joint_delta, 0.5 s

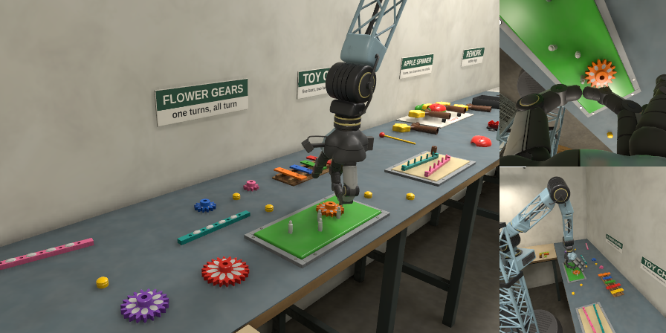R joints 80 49 38 133 96 -29 -56, 375 -336 69, 0 -4 -100, -8 -100 4, 0, tips 0 -14 158, 30 124 157, 0 10 160, -30 124 157. Torso joints 587. Base. Camera 765 534 478, -18 -93 -33, -98 19 0

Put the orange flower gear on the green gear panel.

R519502513492513494338530t500485500i500500500m500517500r500500500 B500500500
